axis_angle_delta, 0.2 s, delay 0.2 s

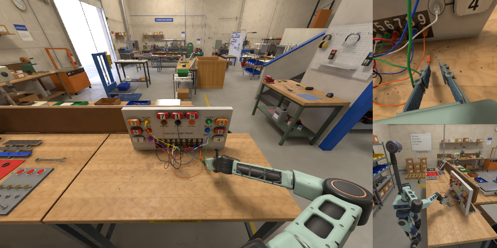R 571 -6 44, 68 16 -71, 23 -97 1, 30. Base. Head 0 34. Camera 9 135 729, 83 0 -56, 0 -100 0

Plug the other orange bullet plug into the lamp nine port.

position: 0.2 2.6 -0.2
base: 0.0 0.0 0.0
